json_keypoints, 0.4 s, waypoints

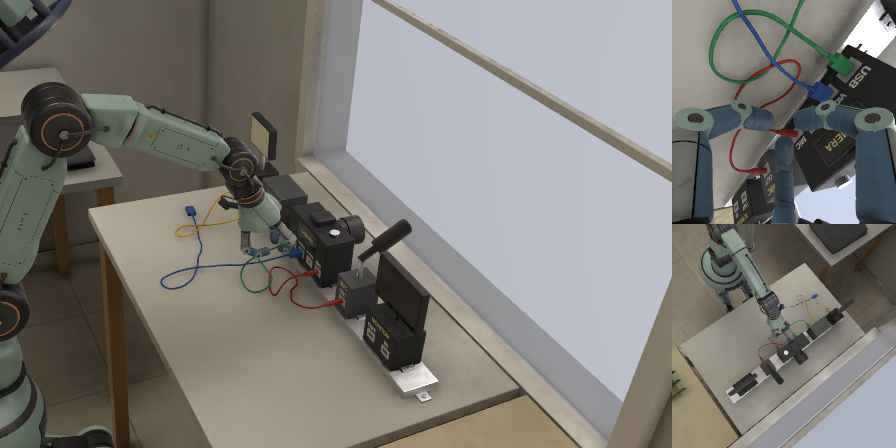R 542 49 94, 40 5 -91, 91 11 41, 22, tips 0 -19 133, 16 9 133, -16 10 133. Base. Camera 25 -1316 1071, 37 77 -53, 92 -37 10
{"arm": {"points": [494.0, 43.6, 203.2, 523.5, 47.2, 85.1, 561.2, 51.6, 102.0], "thumb": [0.0, -18.8, 132.8], "index": [16.0, 9.2, 133.0], "middle": [-16.4, 9.8, 133.2]}, "base": [0.0, 0.0, 0.000]}

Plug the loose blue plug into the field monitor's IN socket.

{"arm": {"points": [471.8, 133.2, 208.7, 496.1, 139.4, 89.6, 527.6, 161.5, 104.3], "thumb": [0.0, -18.9, 133.2], "index": [15.9, 9.0, 132.9], "middle": [-16.2, 9.5, 133.0]}, "base": [-0.1, -0.1, 0.000]}
